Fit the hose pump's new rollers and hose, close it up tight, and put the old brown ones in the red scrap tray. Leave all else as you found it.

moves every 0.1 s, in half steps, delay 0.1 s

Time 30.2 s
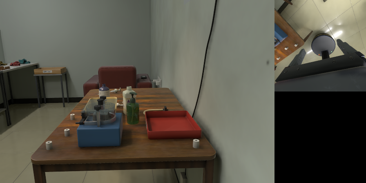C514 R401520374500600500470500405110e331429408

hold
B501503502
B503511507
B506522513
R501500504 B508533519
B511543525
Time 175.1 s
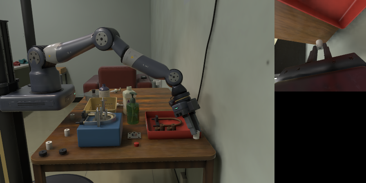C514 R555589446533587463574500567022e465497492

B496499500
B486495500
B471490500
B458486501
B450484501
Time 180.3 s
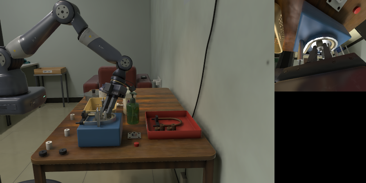C514 R462576476465586464572500430022e421469502

hold
hold
hold
R498494501
R498468501
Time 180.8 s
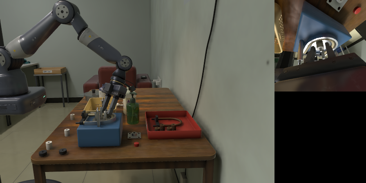C514 R462576476465587464572500430036e421469502

R496440500500502500500
R480434502502510496500
R460444502506520494500
R429468504509536488500
R401492508512550481500
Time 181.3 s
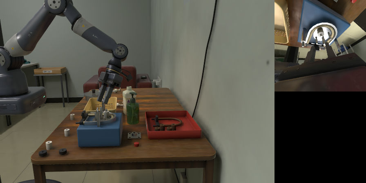C514 R457563477465589471564500423036e414459501

R388512509513556479500
R392528509511556480500
R398544507507554480500
R403554507504552479500
R416566506503544482500
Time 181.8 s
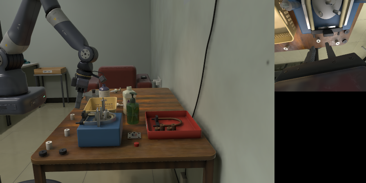C514 R428571479475597495518500402036e398445495

R433574504503534485500
R458570503501522490500
R480552502500510496500
R493528499
hold
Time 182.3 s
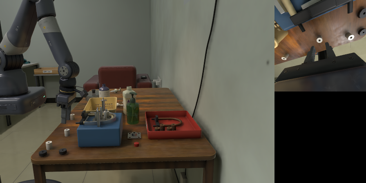C514 R416587480484599501495500400036e400448488

R500500500
hold
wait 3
R502500499
hold
hold
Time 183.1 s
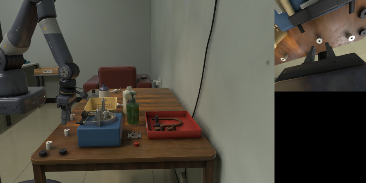C514 R416588480484599501495500400036e402450488

hold
R498518501
R499540503
R501552502500502500500
R500552500
R498534501
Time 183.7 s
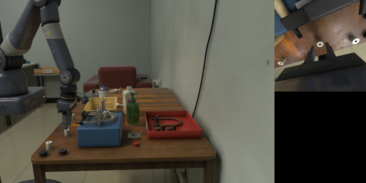C514 R416595480484599501495500400036e407455486

hold
hold
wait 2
R499498498500500500464
hold
hold
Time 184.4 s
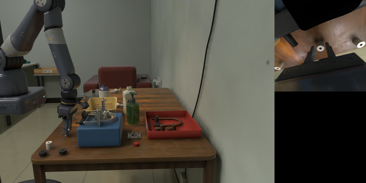C514 R416599480484599501494500400035e410459485

R498500501
hold
hold
R500498500
R500484500
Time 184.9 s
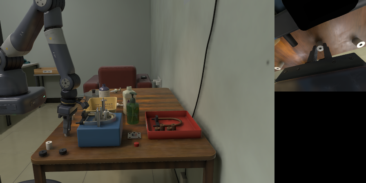C514 R416599480484599501494500400022e410459485

R500464500
R503434498500502500500
R511408499500506500500
R528392496500516500500
R545396495500528500500
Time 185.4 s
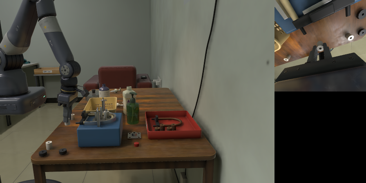C514 R418583480485599501491500400022e400448488

R569406493500540500500
R587420492500550500500
R602442490500558500500
R609462489500562500500
R593488489500552500500
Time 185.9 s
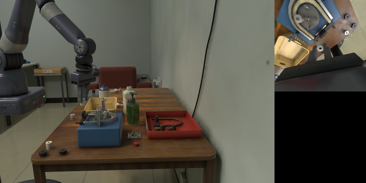C514 R440562478487599507449500414022e392442492

R569504493502540499500
R535514496502522499500
R511516499
R499510498499500498500
hold
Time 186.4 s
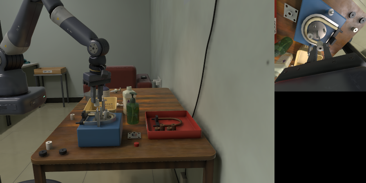C514 R453564477489599511430500429022e401448489

hold
hold
R499506503
R500512504
R499514503
R498512501
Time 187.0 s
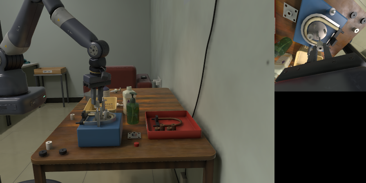C514 R453566477489599511430500429022e401449489

R499514498
R499514498
R497510499
hold
hold
